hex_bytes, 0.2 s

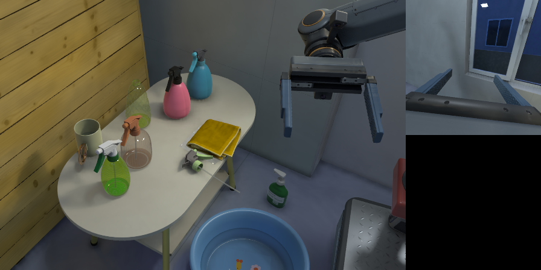R 229 463 521, -12 7 -99, -99 8 12, 128. Camera 1337, 3 68 73, 100 -5 0

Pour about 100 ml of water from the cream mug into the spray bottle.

800800800800800800000
